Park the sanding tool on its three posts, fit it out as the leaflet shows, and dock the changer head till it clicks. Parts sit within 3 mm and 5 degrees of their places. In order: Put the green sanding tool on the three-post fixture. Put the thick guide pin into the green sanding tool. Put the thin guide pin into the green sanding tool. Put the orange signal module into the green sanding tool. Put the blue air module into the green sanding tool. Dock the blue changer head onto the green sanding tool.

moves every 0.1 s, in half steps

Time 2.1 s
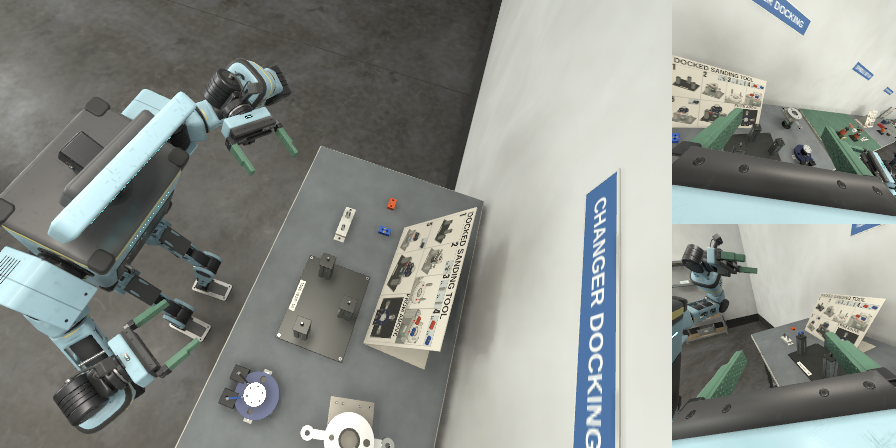C563 R434711292570508571572488431110e379782263 L480677375560521423427474436110e467715473

hold
R500492500e478490483 L499492502
R497474500498500499500e444464458 L496474502498500499500e496476502
R496458502e423440450 L494454501500500497500e490460503
R496452502500500497500e422428457 L494448501e486450505
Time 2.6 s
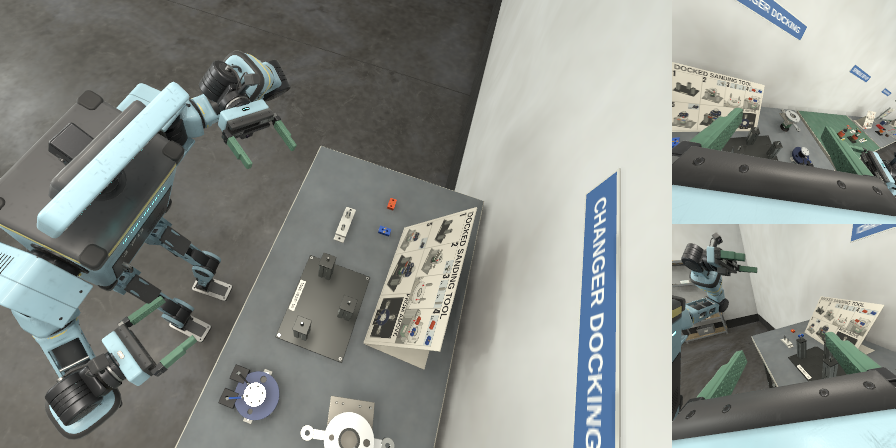C563 R433704292570507571571487431110e369775255 L479669375561519423427475436110e466710473

R499456502e427430466 L500456500500500500500e485454506
R502472501502498501500e433438475 L504474498e484468508
R504492498502500504500e443456478 L507494498500500503500e489486507
R504506498e467480484 L507506498
Re489496491
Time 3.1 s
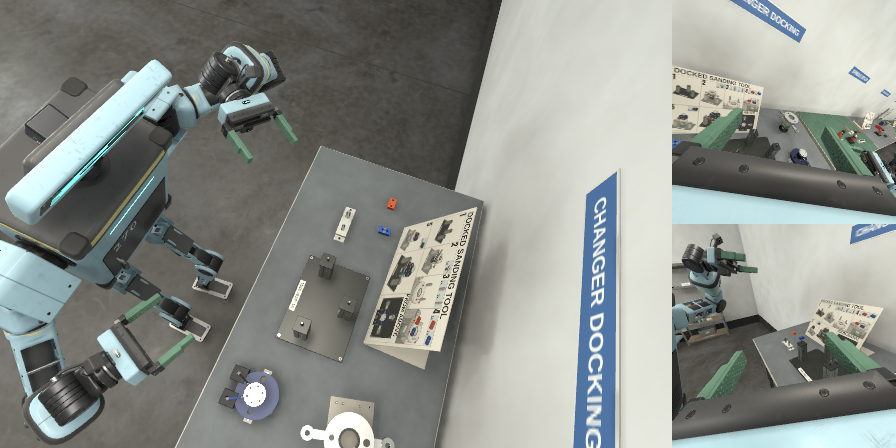C563 R434700292570508571571488431110e354761248 L481666375560520423427474436110e463703475

L499496502500500500500
R498496499
hold
L500500500 B506502506
B518508520
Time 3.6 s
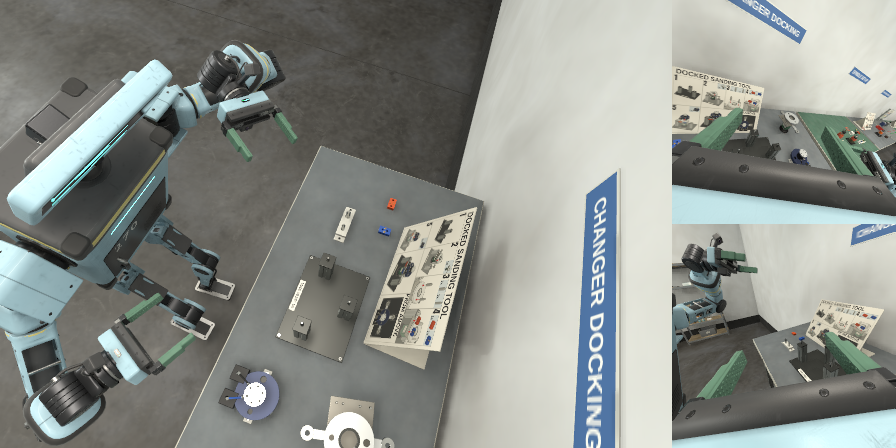C563 R434699292570507571572488431110e355761248 L480665375561520423428474436110e463703475

B533514535
B544519547
B550522553
B551523554
B546521549
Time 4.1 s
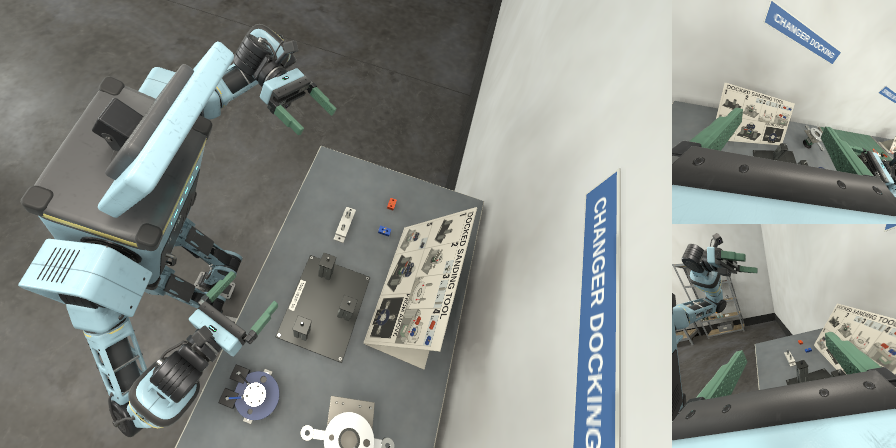C563 R476700310555508583583488446110e401761250 L506665400574521436441474423110e469703493

B536517540
B523510525
B509504510
hold
hold
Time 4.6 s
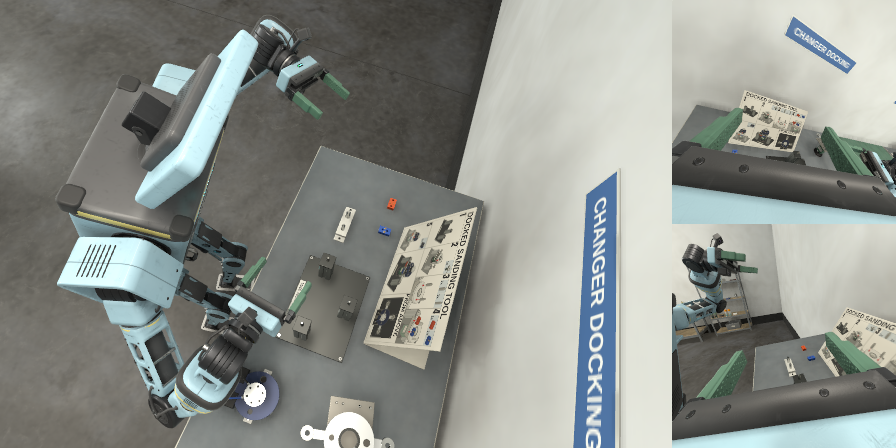C563 R488699318550507587587488451110e423761255 L512665410578520441446474420110e470703502

hold
hold
hold
hold
hold
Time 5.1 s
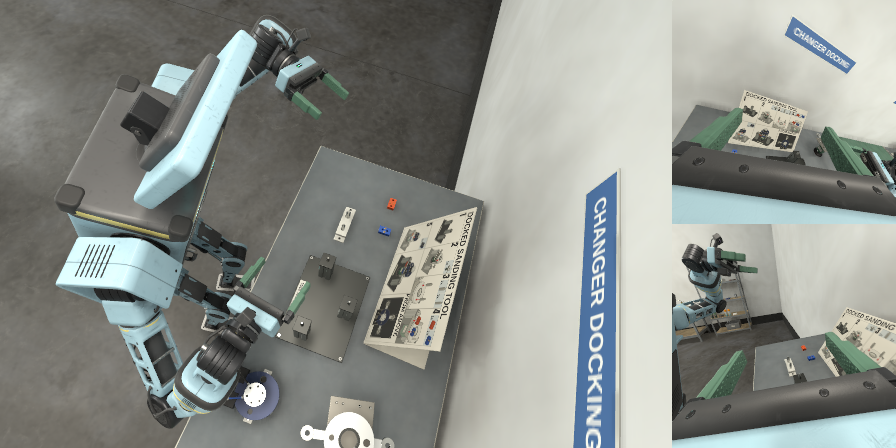C563 R488699318550508586587488451110e422761255 L513665410578520441446474420110e470703502

hold
hold
R510494485498504506460
R521490466495510513460
R532486449491516521460
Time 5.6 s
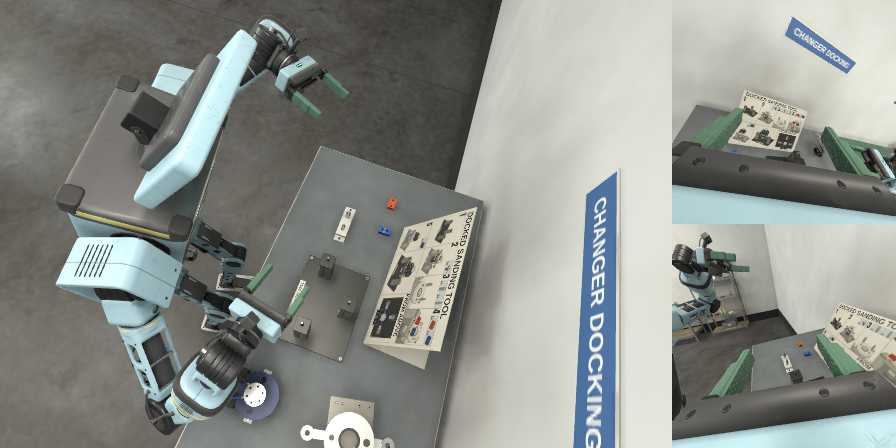C563 R491698313553513584585493447080e423757252 L513665410578520441446474420110e470703502

R538486438491520528460
R539486434489522530460
R539492434488522529460
R539494434488522529462
R539494434491522528500
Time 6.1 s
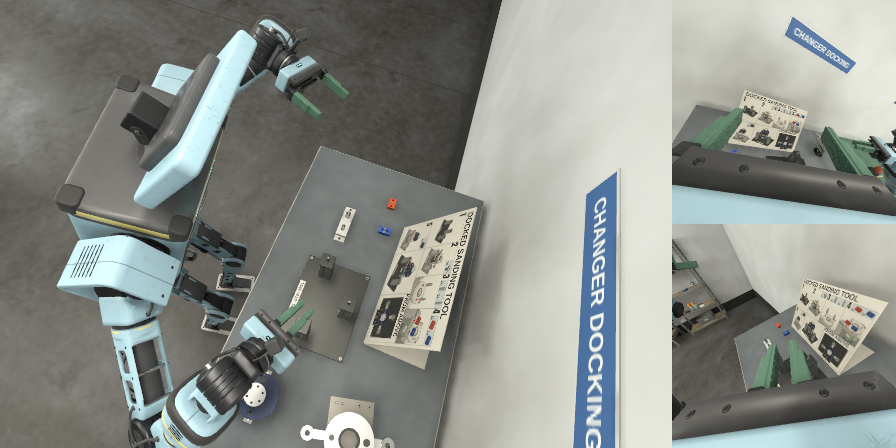C563 R502695295562537570572508432008e424738239 L513665410578520441446474420110e470703502

R536500434491522528500
R533508435488524529500e506444482
R531514438488524529500
R531520441488522529500
R531526441489522530500
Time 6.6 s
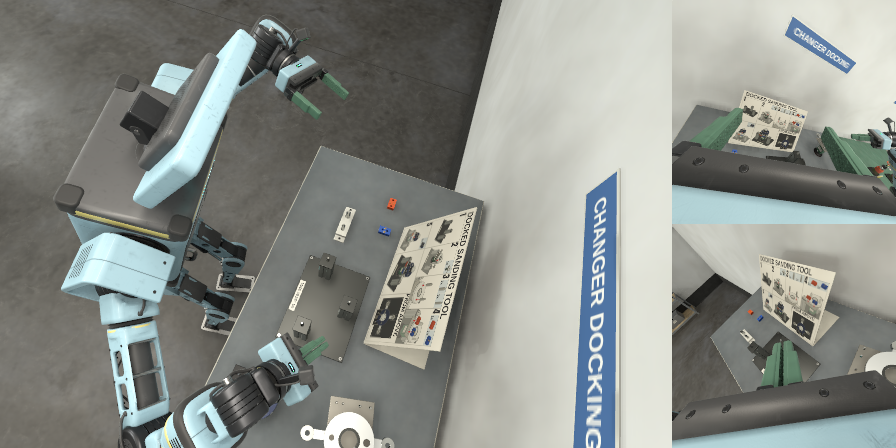C563 R511698279561560552553518417002e426723234 L513665410578521441446474420110e470703502

R530528439489522527500
R528534441489522527500
R526542444488522529500
R525550446488522529500
R523554447488522529500
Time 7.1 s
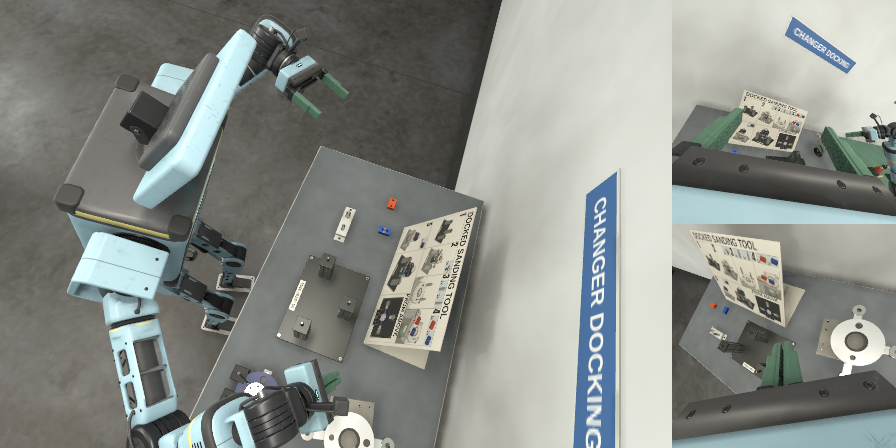C563 R517708265552578535532521408002e432718235 L513665410578520441446474420110e470703502

R523556447488522529500
R522558449489522530500
R521564450491522528500
R520568452489522527500
R518570451488522529500e525490510
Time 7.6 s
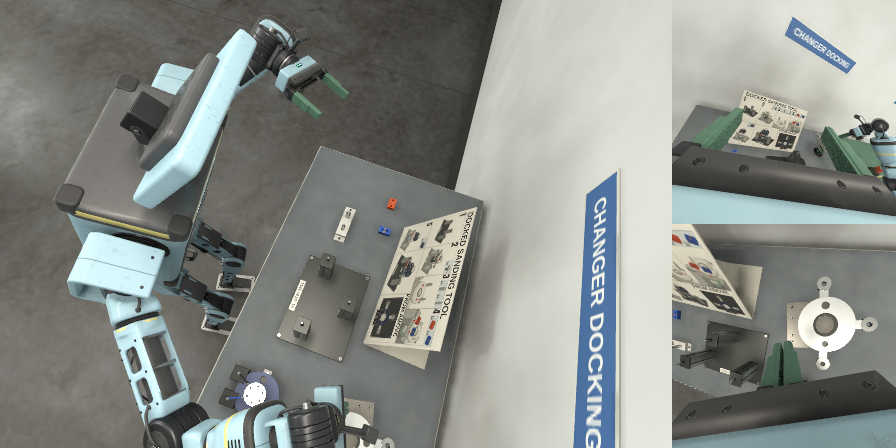C563 R524726250532593517505516401002e440717238 L513665410578521441446474420110e470703502

R518570451488522529500
R518568451488522529500
R519568454488522529500
R516564457487520526500
R515558461490516523500
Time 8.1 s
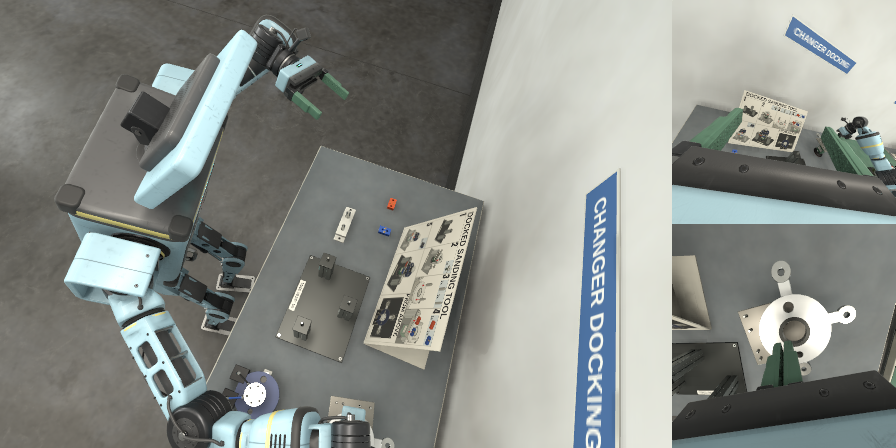C563 R528743238510599504484506401002e450716244 L513665410578521441446474420110e470703502

R512544471492512517500
R509530479494510511500
R504516488496506505500
R502506497499502502500
hold
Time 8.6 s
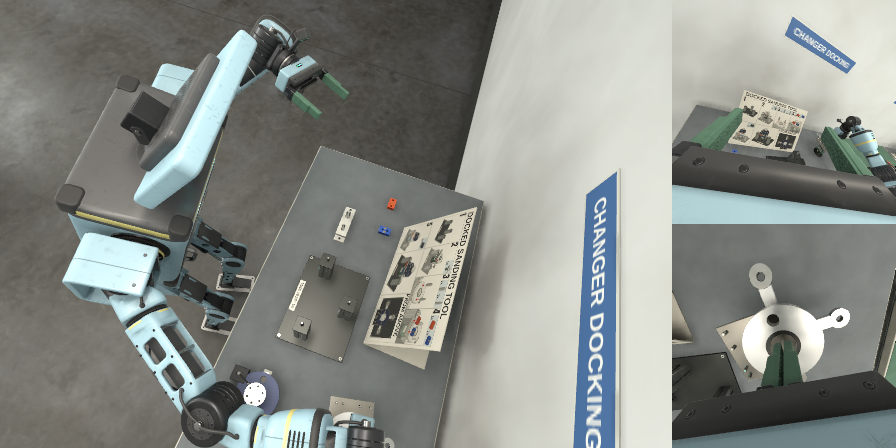C563 R530750233500600500476500403002e456716248 L513665410578520441446474420110e470703502

hold
hold
R497502500
R496506502
R496508502
R496510502
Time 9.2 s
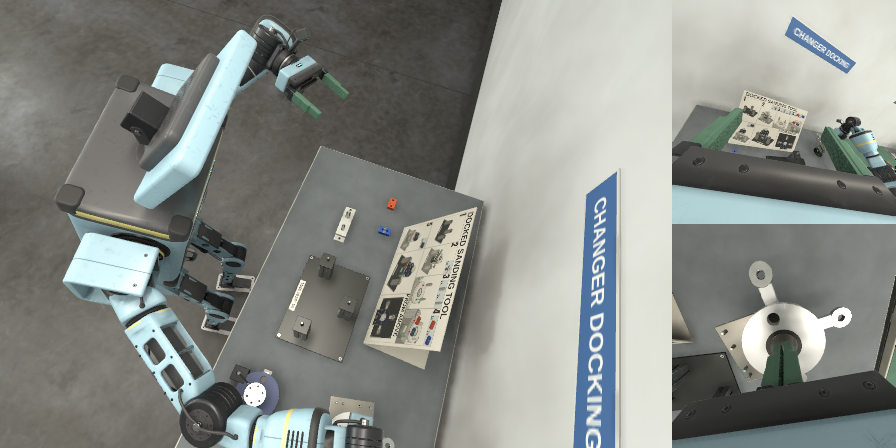C563 R529751234500600500477500403002e455716248 L513665410578520441446474420110e470703502

R496510502
R497510500
R500510500
R500510500
R500510500
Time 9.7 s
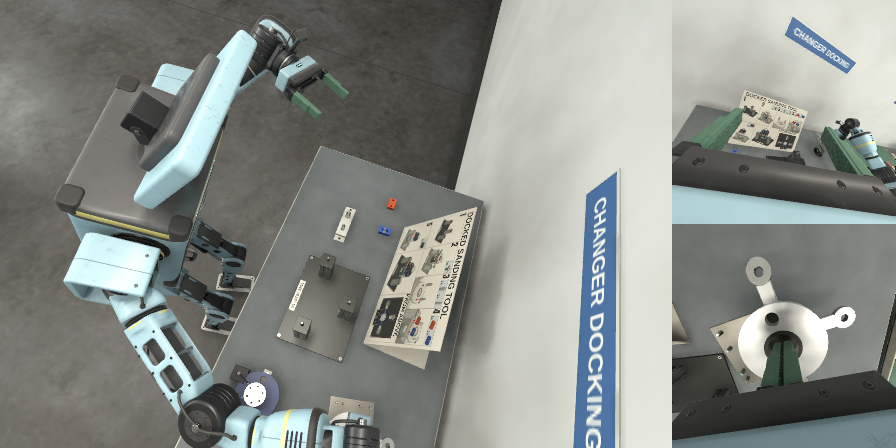C563 R529754234500600500477500403002e454718247 L513665410578520441446474420110e470703502

R500510500
R500510500
R500510500
R500506500
hold
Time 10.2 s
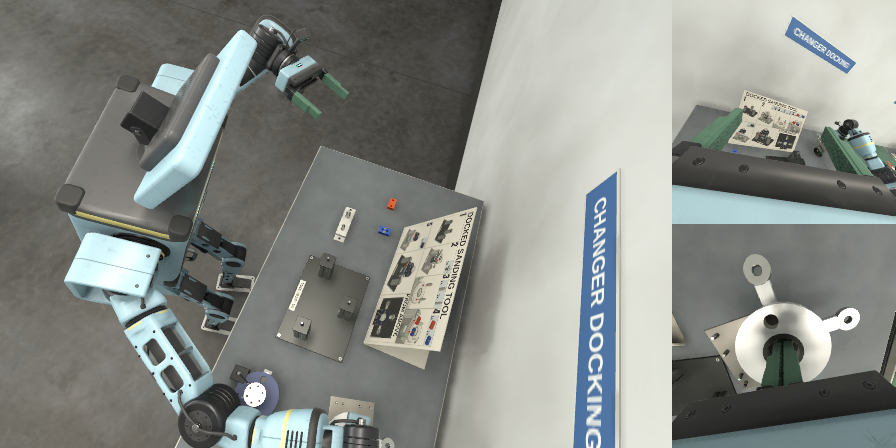C563 R529756234500600500477500403002e454719247 L513665410578520441446474420110e470703502

hold
R500500500500500500540
R500502500500500500540
R500502500500500500536
R498498499
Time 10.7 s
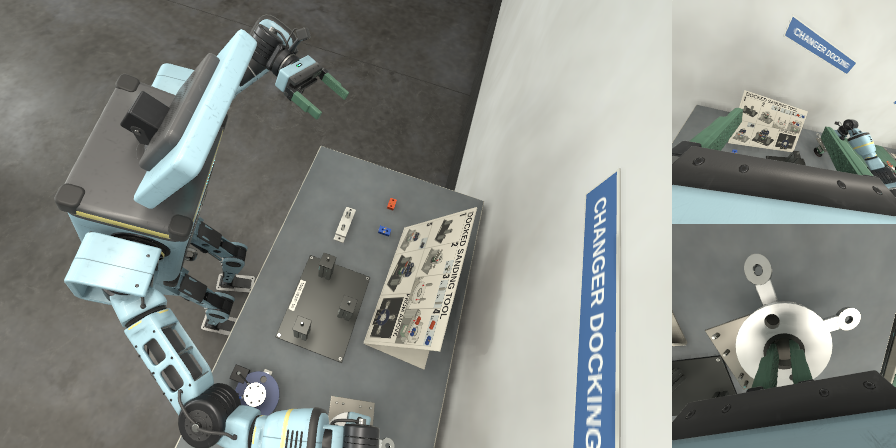C563 R529756234500600500476500403017e454719247 L513665410578520441446474420110e470703502

R498490499
R500478500
R499460502
R499440512500496500500
R493436535500486500500e497474495
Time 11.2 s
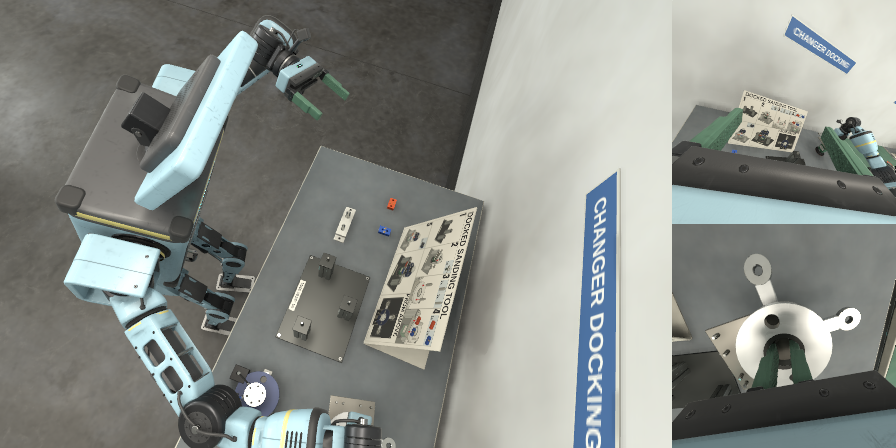C563 R528751234499600500477500403017e454717247 L513665409578521441446474420110e470703502

R488442561501476498500e487472485
R482448578500470500500e484464482
R479450585500466500500e482460484
R478448590501464498500e489456489
R477450591501464498500e493454492
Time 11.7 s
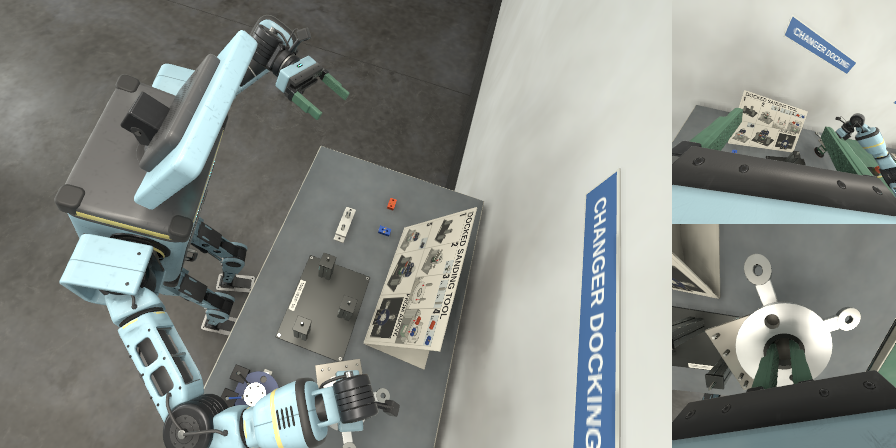C563 R524738256500600500509500400017e451708243 L513665409578520441446474420110e470703502

R477448591500464500500e501448498
R478450590502464501500e505452504
R480450591503464500500e513454510
R479452592501464498500e513454513
R479458592500464500500e519460518
